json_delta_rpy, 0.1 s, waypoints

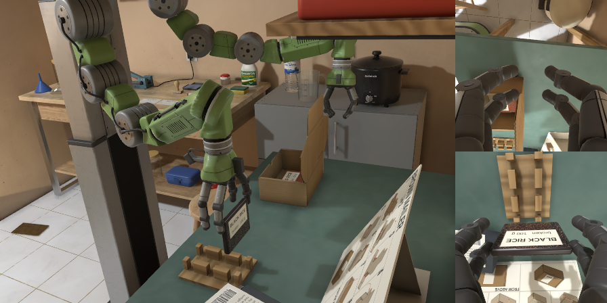R 523 -349 169, 3 0 -100, 6 100 0, 103, tips 19 -60 146, 18 59 146, -18 61 147, -18 -61 147. L 627 313 175, 0 -18 -98, 100 2 0, 32, tips 18 24 147, 18 -24 146, -18 -24 147, -18 24 147. Base. Camera 911 -1050 672, -43 81 -41, 90 43 -9

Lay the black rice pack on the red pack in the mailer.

{"right": {"position": {"x": 0.8, "y": 48.8, "z": 16.5}, "rotation": {"roll": 0.5, "pitch": 1.9, "yaw": 0.2}, "thumb": {"thumb_x": 0.0, "thumb_y": -0.1, "thumb_z": 0.0}, "index": {"index_x": 0.0, "index_y": 0.1, "index_z": -0.1}, "middle": {"middle_x": 0.0, "middle_y": -7.8, "middle_z": 1.5}, "ring": {"ring_x": 0.0, "ring_y": 8.0, "ring_z": 1.6}}, "left": {"position": {"x": 0.1, "y": 0.1, "z": -0.1}, "thumb": {"thumb_x": 0.0, "thumb_y": -0.1, "thumb_z": 0.0}, "index": {"index_x": 0.0, "index_y": 0.0, "index_z": 0.6}, "middle": {"middle_x": 0.0, "middle_y": 0.0, "middle_z": 0.5}, "ring": {"ring_x": 0.0, "ring_y": -0.3, "ring_z": 0.6}}, "base": {"forward": 0.0, "left": 0.1, "turn_left": 0.0}}
